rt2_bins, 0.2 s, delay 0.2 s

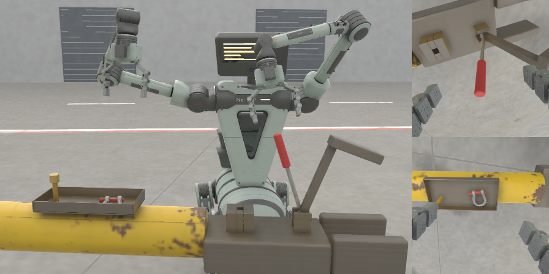R 420 -443 917, 14 -5 -99, 30 95 -1, 116. L 486 22 856, 42 13 -90, 8 98 18, 116. Camera 1684 -221 1040, -98 2 -19, 2 100 0

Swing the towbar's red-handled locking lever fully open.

0 143 97 110 127 123 119 101 140 126 116 133 114 123 96
